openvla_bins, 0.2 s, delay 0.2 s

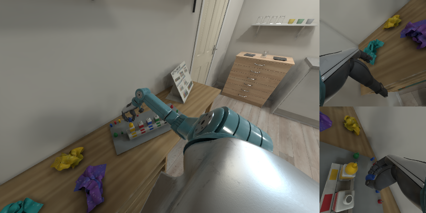R -197 87 716, 0 78 62, -100 -4 6, 18, tips 15 31 124, 23 64 125, 6 64 125. L -352 415 209, 5 81 59, 86 26 -43, 96, tips 15 12 123, 21 -106 124, 4 -106 125. Base. Head -60 38. Camera 1370, 0 -79 -61

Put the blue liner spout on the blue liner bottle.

147 122 122 127 104 110 10 129 129 127 128 128 128 128 128 128 128 128 128 128 128 128 255 128 128 128 128 128 128 128 128 128 128 128 128 128 128
